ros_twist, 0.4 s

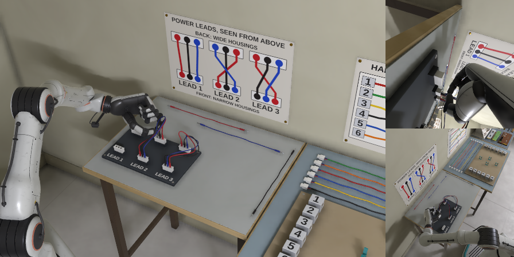R 663 217 847, 11 -93 -35, 99 12 -1, 0, tips 24 55 154, 27 75 157, 9 64 89, -14 61 79, -31 59 72. Base. Camera -66 -1007 2030, 45 62 -64, 78 -62 -6

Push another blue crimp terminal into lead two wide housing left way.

twist: {linear: {x: 0.000, y: 0.000, z: -0.004}, angular: {x: 0.00, y: 0.00, z: 0.00}}
gripper: {position: 0.000}
thumb: {thumb_x: 0.002, thumb_y: 0.005, thumb_z: -0.003}
index: {index_x: 0.001, index_y: -0.006, index_z: -0.003}
middle: {middle_x: 0.000, middle_y: 0.000, middle_z: 0.000}
ring: {ring_x: 0.000, ring_y: 0.000, ring_z: 0.000}
little: {little_x: 0.000, little_y: 0.000, little_z: 0.000}
cmd_vel: {linear: {x: 0.000, y: 0.000}, angular: {z: 0.000}}
